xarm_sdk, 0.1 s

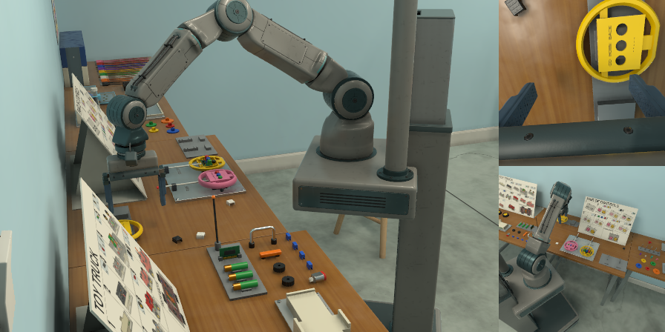R 506 400 66, -1 1 -100, 86 51 -1, 110. Base. Camera -95 1601 674, 24 -90 -37, -97 -25 -3
arm.set_servo_cartesian([505.6, 399.8, 66.4, -179.7, -0.6, 120.4])
arm.set_gripper_position(850)
base.move(0.0, 0.0, 0.0)

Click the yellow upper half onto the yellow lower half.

arm.set_servo_cartesian([522.7, 441.5, 59.2, -180.0, -0.6, 120.4])
